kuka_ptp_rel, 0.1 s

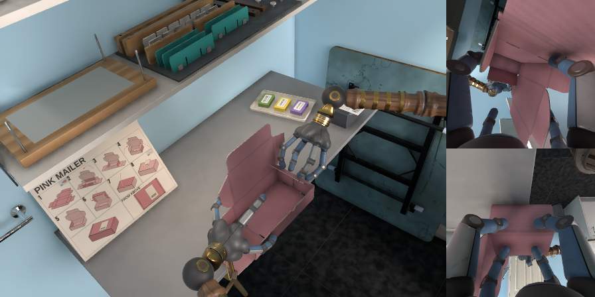R joints 56 60 -85 89 102 -69 -109, 717 -153 993, 3 75 -66, -69 49 53, 79, tips 0 -50 179, 50 0 179, 1 49 178, -48 -1 178. L joints 58 36 -70 90 98 -68 -95, 724 107 991, 21 -92 -33, 36 39 -85, 167, tips 0 89 181, 100 -1 178, 0 -98 179, -99 0 179. Torso joints 417. Base. Camera 218 594 1940, 56 -48 -67, -73 -67 -13

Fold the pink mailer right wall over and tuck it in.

R: PTP_REL {A1 -0.78, A2 0.87, A3 -0.61, A4 0.52, A5 -1.58, A6 0.04, A7 1.98}
R: GRIP(80.3)
L: GRIP(176.8)
